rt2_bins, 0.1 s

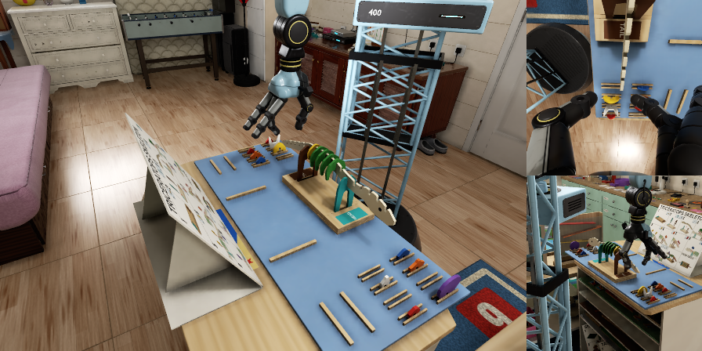R 420 -221 923, 0 0 -100, 81 -59 0, 56, tips 0 -41 176, 30 125 157, 0 39 178, -30 125 157. Base. Camera 1263 129 1348, -74 -38 -56, -46 89 -1

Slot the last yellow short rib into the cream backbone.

0 120 119 119 128 128 127 160 128 128 128 128 128 128 128 128 128 128 128 128 128 128 128
